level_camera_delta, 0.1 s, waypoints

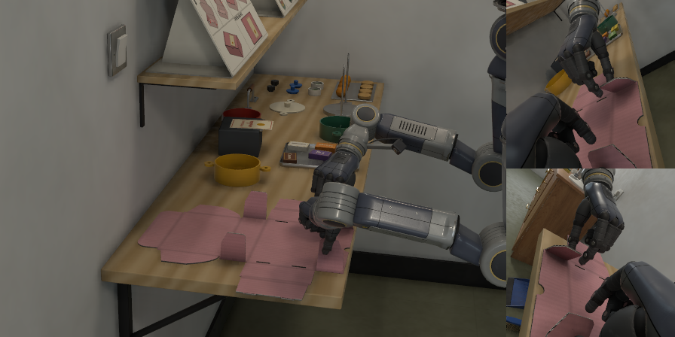R 190 747 1664, -17 94 -29, -48 -34 -81, 17, tips 15 24 124, 15 68 125, 6 44 75, -10 40 66, -21 39 60. L 160 747 1531, -3 94 34, 9 34 -94, 17, tips 14 -24 124, 15 -68 125, 6 -44 74, -10 -40 66, -22 -39 60. Base. Camera 799, 1 36 93, 100 -2 0

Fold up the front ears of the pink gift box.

R496520482500500500499t500501500i500500500m500500500l501500499 L504520516500499500499t501498500i500500500m500501500r500500500l500500500 B500500500
